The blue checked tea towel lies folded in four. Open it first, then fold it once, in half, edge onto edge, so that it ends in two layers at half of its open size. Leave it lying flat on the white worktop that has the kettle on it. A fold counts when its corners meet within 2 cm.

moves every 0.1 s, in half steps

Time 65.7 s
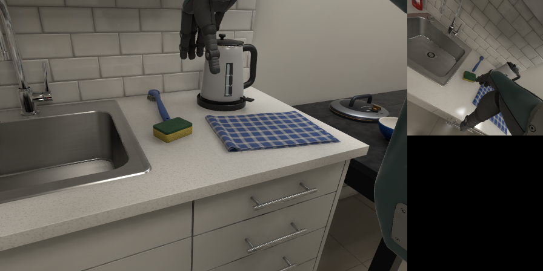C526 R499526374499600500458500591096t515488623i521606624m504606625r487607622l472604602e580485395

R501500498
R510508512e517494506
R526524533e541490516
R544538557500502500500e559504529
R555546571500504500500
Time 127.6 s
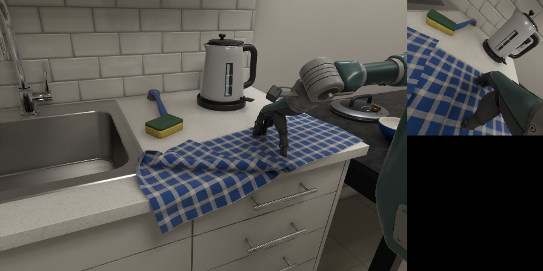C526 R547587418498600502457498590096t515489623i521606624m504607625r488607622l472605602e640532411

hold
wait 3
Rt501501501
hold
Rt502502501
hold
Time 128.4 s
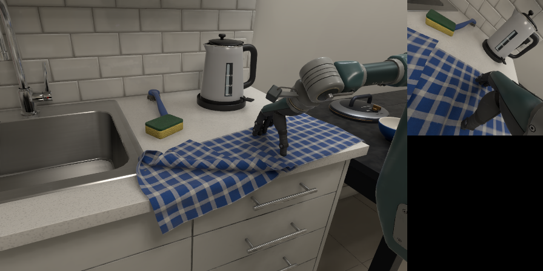C526 R547587418498600502457498590096t515491623i521606624m504606625r488607622l472605602e640532411

hold
hold
Rt502501500
hold
hold
Rm498498500
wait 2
R510506498498504499500t502501500
R522506500498510499500m500499501
R533506501501516498500
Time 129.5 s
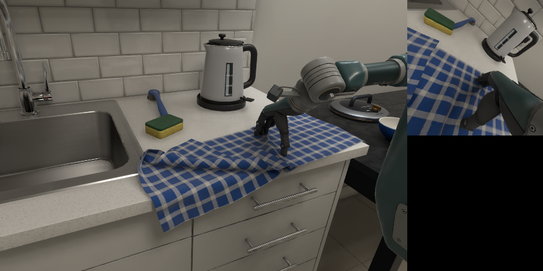C526 R548587418498600501459498591096t517491623i521606624m503606625r488607622l472605602e641532410

R537506502501516498500t500501501
R529506501498512499500
hold
Rt498501500
hold
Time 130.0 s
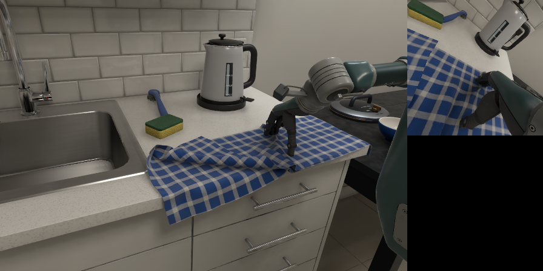C526 R553587419498600501466498594096t518491623i521606624m504607625r488607622l472605602e644532409

Rm500498500
Rt498501500
Rt498501500m500497500
Rt497501500m500497501
hold
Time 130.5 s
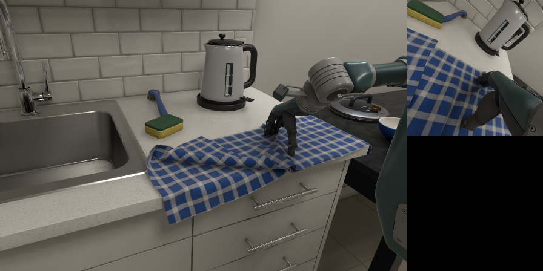C526 R553587419498600501467498594096t516491623i521606624m504607625r488607622l472605602e644532409

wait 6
Rm499497501
Rt500501500
hold
hold
hold
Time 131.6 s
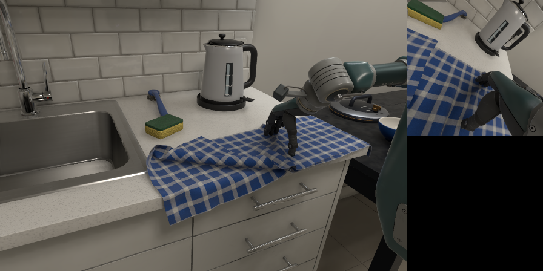C526 R553587419498600502466498594096t515491623i521606624m504607625r488607622l472605602e644532409

hold
Rt500502501
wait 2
R502502496498502499500i500499501
R499476493501510498500t500513502i500490501m500493500r500494500l500496502
R494448484501520498500t500517501i500484501m500488500r500488500l500491505
R478432463500530500500i500489501m500489500
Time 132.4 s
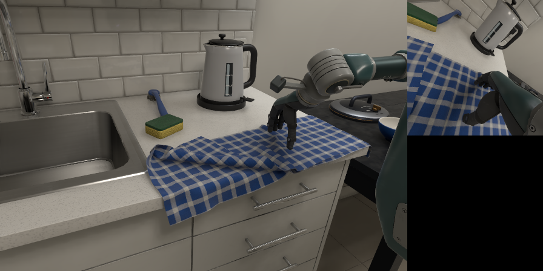C526 R553581417499600502475498597076t515504625i521593626m504598625r488598622l472599605e642530410

R467440440498534499500t500504500i500491500m500488500r500489500l500494503
R454456420500534500500t500503500i500496500m500489500r500489500l501492503
R450472411500534500500m500495500r500491500l500491503e371426509
R450484411501532498500i500497500m500496500r500496500l500496501e369408499
R456484421501530498500t500502500i500499500m500499500r500498500l500497500e381412484
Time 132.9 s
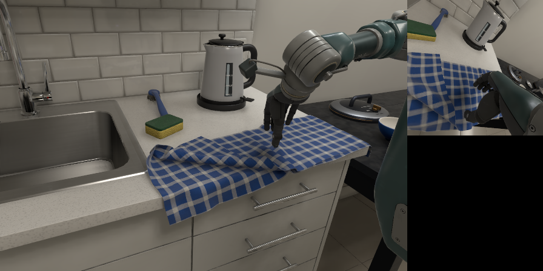C526 R541572398499600502505498600062t515509624i521587626m504586626r488586622l472589609e613517414

R462488428498524499500t500509500i500495500m500496500e401436479
R468490442498520499500t500501500i500501500m500499500e418438471
R480494464498512499500t500506500i500496500m500497500e451460481
Rt500495500i500500499m500501500e480484490
Ri500499500
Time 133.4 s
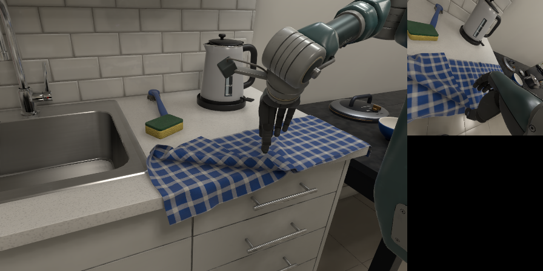C526 R536571388500600501517499599056t515513625i521583625m504584626r488585622l473587609e596505409

R501500498500500500500i500501500m500501500
hold
hold
R503500499494510504500t500501500i500499500m500499500r500497500l500497500e510490498
R505502503486522506500t500507500i500496500m500498500e519480498
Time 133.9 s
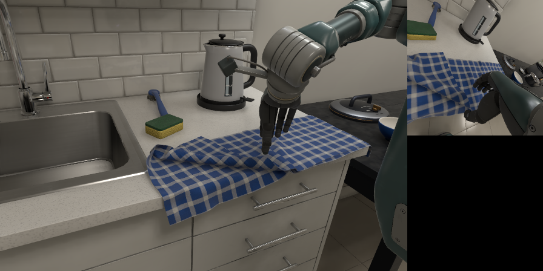C526 R536571388498600498521502598059t515510625i521584625m504584626r488584622l473585609e597504409

R509502504482528509500t500502500i500499500m500499500e529478501
R509502504482528509500t500508500i500496500m500497500e527480500
R510504503482528509500t500498500i501500500m500499500e530492503
R508504502480530508500t500498500i501500500
R508502502480528508500i500501500
